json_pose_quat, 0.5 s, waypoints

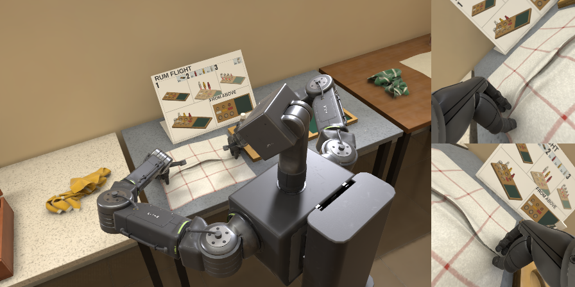R 525 -219 13, 3 -1 -100, 94 -33 3, 9, tips 12 22 105, 17 42 105, 3 45 105, -11 41 102, -24 47 92. L 614 56 13, 2 -1 -100, -94 34 -2, 17, tips 12 -12 104, 18 -39 105, 3 -44 105, -10 -44 103, -24 -46 92. Base. Camera -339 480 991, 63 -45 -64, -64 -77 -9
{"right": {"position": [0.525, -0.219, 0.013], "rotation": [0.010, 0.817, 0.577, 0.009], "gripper": 0.009, "thumb": [0.012, 0.022, 0.105], "index": [0.017, 0.042, 0.105], "middle": [0.003, 0.045, 0.105], "ring": [-0.011, 0.041, 0.102], "little": [-0.024, 0.047, 0.092]}, "left": {"position": [0.614, 0.056, 0.013], "rotation": [0.003, -0.575, 0.818, -0.011], "gripper": 0.017, "thumb": [0.012, -0.012, 0.104], "index": [0.018, -0.039, 0.105], "middle": [0.003, -0.044, 0.105], "ring": [-0.010, -0.044, 0.103], "little": [-0.024, -0.046, 0.092]}, "base": [0.000, 0.000, 0.000]}

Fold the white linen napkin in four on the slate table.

{"right": {"position": [0.526, -0.220, 0.010], "rotation": [0.011, 0.817, 0.576, 0.009], "gripper": 0.000, "thumb": [0.013, 0.031, 0.104], "index": [0.017, 0.038, 0.105], "middle": [0.003, 0.038, 0.105], "ring": [-0.011, 0.038, 0.102], "little": [-0.023, 0.041, 0.092]}, "left": {"position": [0.614, 0.056, 0.009], "rotation": [0.004, -0.575, 0.818, -0.013], "gripper": 0.000, "thumb": [0.013, -0.030, 0.102], "index": [0.017, -0.033, 0.102], "middle": [0.003, -0.038, 0.104], "ring": [-0.010, -0.038, 0.103], "little": [-0.024, -0.040, 0.092]}}
